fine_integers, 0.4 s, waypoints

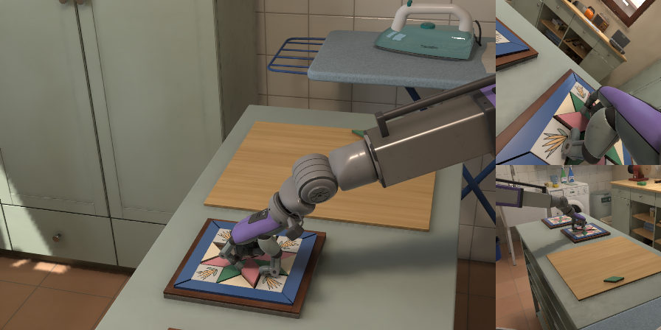R 711 296 17, 0 1 -100, 99 12 0, 11, tips 18 26 104, 17 69 105, 7 33 73, -8 29 67, -17 31 59. Base. Camera 285 1260 814, 35 -80 -48, -92 -38 -4
71134,29560,1708,-20865,-23454,-95,1054,1812,2550,10422,1733,6906,10513,707,3303,7272,-814,2893,6662,-1668,3060,5868,0,0,0

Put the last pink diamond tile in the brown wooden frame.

71145,29507,1704,-20865,-23447,-95,1201,1806,2451,10419,1733,7008,10512,709,3312,7273,-912,2892,6664,-1582,3057,5869,3,19,0
